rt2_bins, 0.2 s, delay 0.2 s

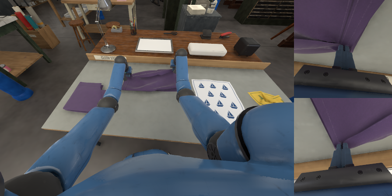R 767 -397 877, 40 -12 -91, 28 96 0, 4. L 781 18 867, 40 -12 -91, 28 96 0, 3. Base. Head -11 55. Camera 101 -14 1462, 56 -11 -82, -20 -98 0

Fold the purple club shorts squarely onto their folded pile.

0 133 127 120 129 131 126 249 130 127 123 128 131 128 253 128 128 128 128 128
